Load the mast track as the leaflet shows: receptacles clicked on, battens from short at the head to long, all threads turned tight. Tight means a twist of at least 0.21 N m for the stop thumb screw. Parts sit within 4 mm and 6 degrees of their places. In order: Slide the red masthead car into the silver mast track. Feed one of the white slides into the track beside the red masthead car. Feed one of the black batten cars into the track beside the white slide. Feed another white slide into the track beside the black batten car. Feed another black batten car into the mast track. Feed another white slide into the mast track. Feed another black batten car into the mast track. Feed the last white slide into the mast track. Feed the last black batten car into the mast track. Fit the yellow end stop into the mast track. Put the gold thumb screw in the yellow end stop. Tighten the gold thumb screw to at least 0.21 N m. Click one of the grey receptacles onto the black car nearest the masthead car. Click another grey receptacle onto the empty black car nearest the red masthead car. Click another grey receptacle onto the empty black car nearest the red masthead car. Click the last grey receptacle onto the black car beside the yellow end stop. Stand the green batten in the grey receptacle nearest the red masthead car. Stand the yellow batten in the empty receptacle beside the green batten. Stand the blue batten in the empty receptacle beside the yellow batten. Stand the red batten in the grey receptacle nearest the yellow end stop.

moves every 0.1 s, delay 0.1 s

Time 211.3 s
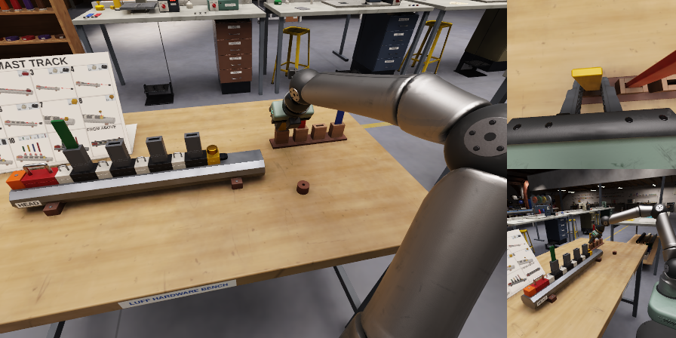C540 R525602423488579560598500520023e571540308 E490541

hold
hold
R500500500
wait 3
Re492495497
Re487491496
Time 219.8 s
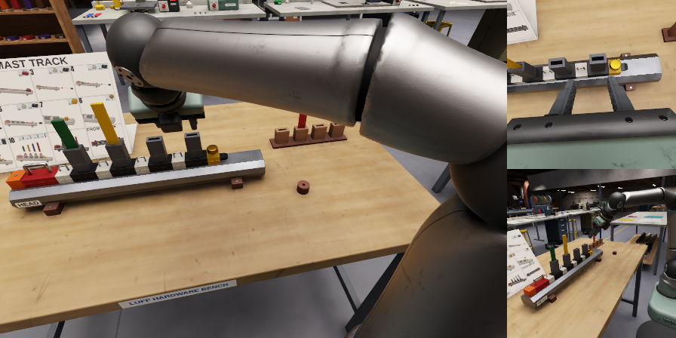C540 R467567364489579560598500518046e548524282 E490541

R558505517e550516506
R557506518e546517505
R556506520e541518502
R556507521e537519500
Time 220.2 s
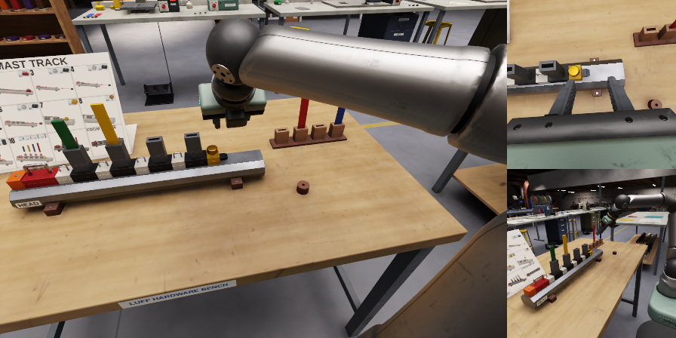C540 R495569373488579560598500520046e575533285 E490541

R556507521e534519499
R555507523e531519499
R555508524e528519500
R554508525e525520501
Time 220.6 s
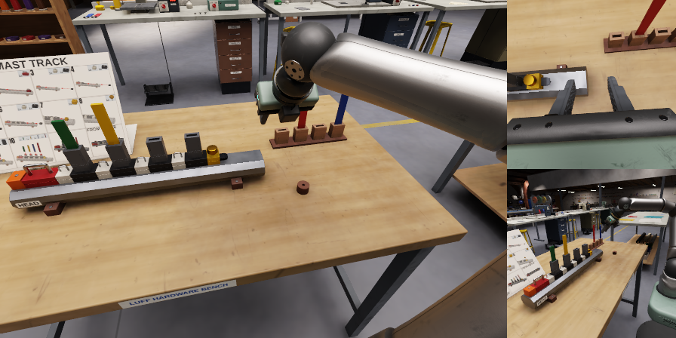C540 R517572382488579560598500520046e587540284 E490541

R553509525e523520502
R553510527e521520504
R553510529e519520507
R552511530e517520510
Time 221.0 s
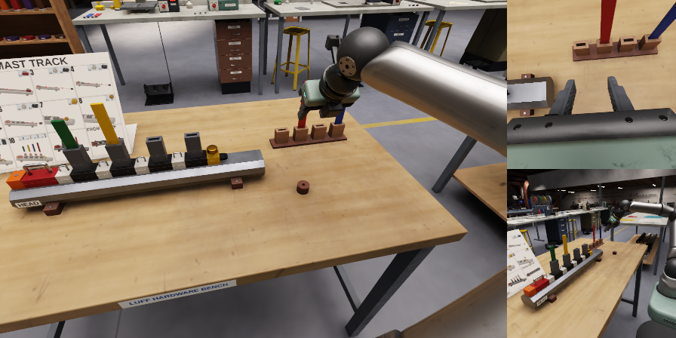C540 R541576393488579560598500520046e598549285 E490541

R550512531e515520513
R546514533e511520517
R543516536e508520520
R537517538e505520524
